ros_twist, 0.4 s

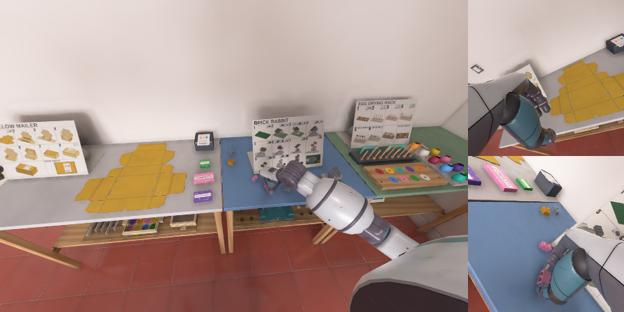R 584 -352 24, 3 -14 -99, 99 16 1, 13, tips 22 34 153, 23 81 155, 9 56 78. L 589 478 394, 1 0 -100, -100 0 -1, 36, tips 21 -30 154, 30 -86 154, 5 -87 154. Base. Camera 169 -26 711, 69 -23 -69, -32 -95 0

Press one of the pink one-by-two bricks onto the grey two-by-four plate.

right_twist: {linear: {x: -0.025, y: 0.019, z: -0.005}, angular: {x: 0.00, y: 0.00, z: -0.24}}
right_gripper: {position: 0.000}
right_thumb: {thumb_x: 0.000, thumb_y: 0.000, thumb_z: 0.000}
right_index: {index_x: 0.000, index_y: 0.000, index_z: 0.000}
right_middle: {middle_x: 0.000, middle_y: 0.000, middle_z: 0.000}
left_twist: {linear: {x: 0.000, y: 0.000, z: 0.000}, angular: {x: 0.00, y: 0.00, z: 0.00}}
left_gripper: {position: 0.036}
left_thumb: {thumb_x: 0.000, thumb_y: 0.000, thumb_z: 0.000}
left_index: {index_x: 0.000, index_y: 0.000, index_z: 0.000}
left_middle: {middle_x: 0.000, middle_y: 0.000, middle_z: 0.000}
cmd_vel: {linear: {x: 0.000, y: 0.000}, angular: {z: 0.000}}
